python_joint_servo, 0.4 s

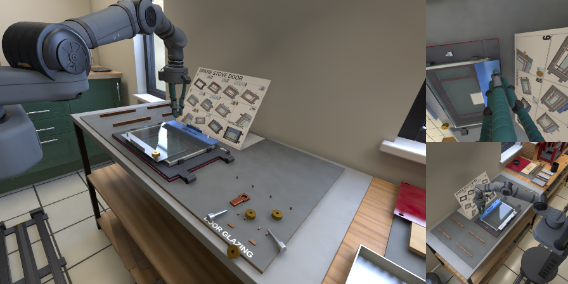R joints 3 -28 64 48 -23 81 -123, 671 209 93, 1 0 -100, 81 58 0, 23. Torso joints 788. Base. Camera 123 -526 385, 67 61 -43, 69 -72 7
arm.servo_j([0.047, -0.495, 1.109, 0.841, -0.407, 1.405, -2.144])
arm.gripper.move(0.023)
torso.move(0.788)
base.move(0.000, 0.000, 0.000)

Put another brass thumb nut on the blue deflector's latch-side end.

arm.servo_j([0.073, -0.517, 1.105, 0.871, -0.395, 1.373, -2.136])
arm.gripper.move(0.000)
